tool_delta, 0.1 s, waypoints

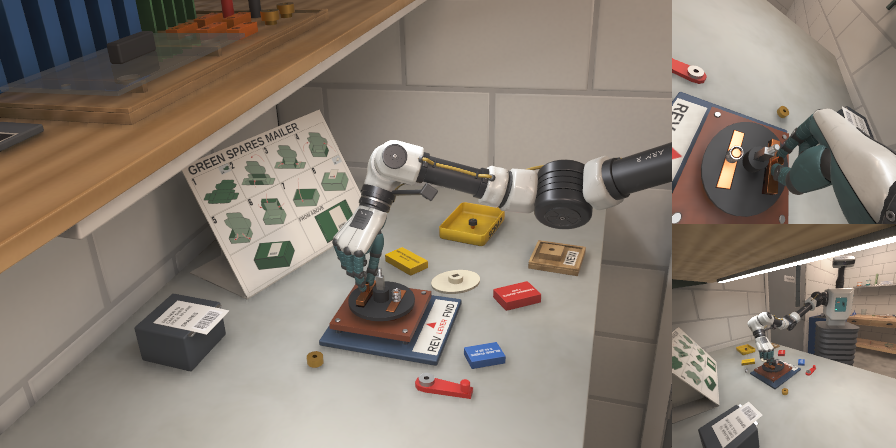R 2 673 1093, -2 100 -4, -62 -4 -78, 1, tips 15 35 124, 16 57 126, 7 45 62, -10 42 56, -22 41 51. Base. Camera 1620, -4 45 89, 100 8 0

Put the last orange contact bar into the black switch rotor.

R500501504500500500499t501508497i501492497m500500500r501500500l501499501 B500500500
